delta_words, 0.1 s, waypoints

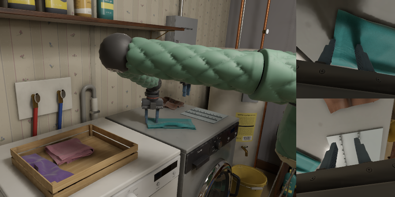R 258 332 1389, -1 100 0, 62 0 78, 38. L 34 425 1134, 0 100 0, 99 0 10, 44. Base. Camera 449, 1 26 97, 100 -4 0

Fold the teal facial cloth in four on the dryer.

R right 0 L down 4 B500500500
